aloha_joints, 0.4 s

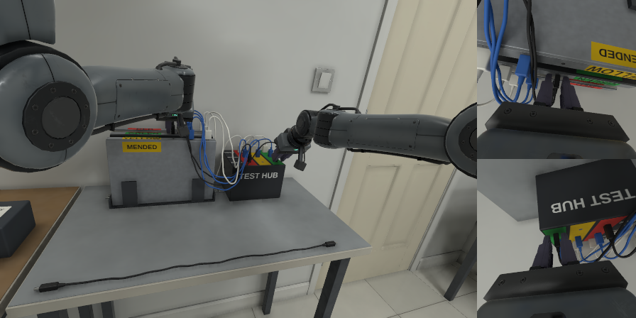R joints -10 -2 -4 95 5 -40 -3, 516 -214 154, 71 0 -71, 0 100 0, 20. L joints 4 7 -29 96 24 -54 7, 565 130 233, 72 0 -70, 0 100 0, 20. Torso joints 640. Base. Camera -144 156 405, 89 -30 -35, -29 -95 10
[0.065, 0.126, -0.507, 1.684, 0.425, -0.935, 0.117, 0.21, -0.174, -0.031, -0.073, 1.655, 0.096, -0.694, -0.045, 0.21, 0.640, 0.000, 0.000, 0.000]

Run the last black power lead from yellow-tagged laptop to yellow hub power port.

[0.079, 0.184, -0.540, 1.747, 0.412, -1.093, 0.033, 0.21, -0.170, 0.021, -0.106, 1.704, 0.083, -0.842, -0.114, 0.21, 0.640, 0.000, 0.000, 0.000]
